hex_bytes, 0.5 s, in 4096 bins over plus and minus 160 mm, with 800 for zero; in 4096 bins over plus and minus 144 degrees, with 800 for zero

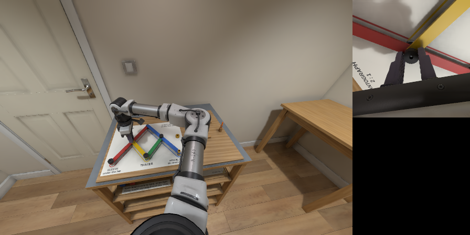R -261 517 459, 0 100 0, 19 0 -98, 25. Base. Camera 1372, 0 62 79, 100 0 0

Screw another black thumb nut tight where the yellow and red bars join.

800800800801800804A3E800800800
